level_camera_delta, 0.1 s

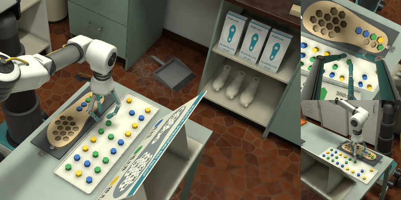R -79 1101 919, -1 100 0, 63 0 77, 32, tips 0 -22 199, 19 11 200, -19 11 199. Camera 1143, 7 74 67, 100 -9 0

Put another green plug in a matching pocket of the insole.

R523506489500505499501t500501500i500500500m500500500
